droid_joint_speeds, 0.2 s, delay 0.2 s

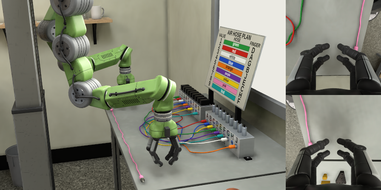R joints 39 -8 11 100 133 131 91, 337 -406 855, 0 0 -100, 100 3 0, 19, tips 18 -18 147, 18 17 147, -18 18 146, -18 -18 146. L joints 27 -34 48 83 140 119 109, 342 326 857, 1 0 -100, -100 6 -1, 19, tips 18 17 147, 18 -18 147, -18 -18 147, -18 18 147. Torso joints 814. Base. Camera 27 -1530 1429, 20 94 -28, 97 -22 -4

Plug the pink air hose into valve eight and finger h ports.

[0.02, 0.00, -0.01, 0.00, 0.02, -0.01, 0.00, 0.85, 0.000, 0.000, 0.000, 0.000, 0.000, 0.000, 0.000, 0.000, 0.000, 0.000, 0.000, 0.000, 0.00, -0.01, 0.00, 0.01, 0.00, -0.01, 0.00, 0.85, 0.000, 0.000, 0.000, 0.000, 0.000, 0.000, 0.000, 0.000, 0.000, 0.000, 0.000, 0.000, 0.000, 0.000, 0.000, 0.00]
